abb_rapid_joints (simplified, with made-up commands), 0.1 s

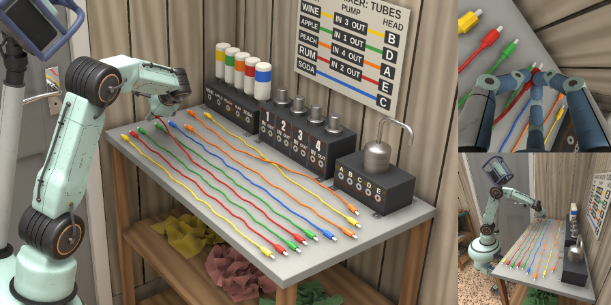R joints -22 5 99 50 48 -31, 473 337 75, 14 73 -67, 90 19 39, 6, tips 0 -14 146, 5 3 143, -10 9 146. Torso joints 20. Base. Camera -453 -1343 975, 51 71 -48, 82 -58 1
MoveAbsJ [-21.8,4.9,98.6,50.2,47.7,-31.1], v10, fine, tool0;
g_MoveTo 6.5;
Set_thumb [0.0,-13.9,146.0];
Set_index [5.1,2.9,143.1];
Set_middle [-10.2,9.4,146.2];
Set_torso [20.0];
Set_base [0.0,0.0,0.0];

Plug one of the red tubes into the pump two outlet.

MoveAbsJ [-21.8,-0.4,100.9,46.8,43.1,-22.4], v300, fine, tool0;
g_MoveTo 0.0;
Set_thumb [0.0,-8.3,143.5];
Set_index [3.7,2.8,142.5];
Set_middle [-4.3,2.5,142.2];
Set_base [0.0,-0.2,0.0];
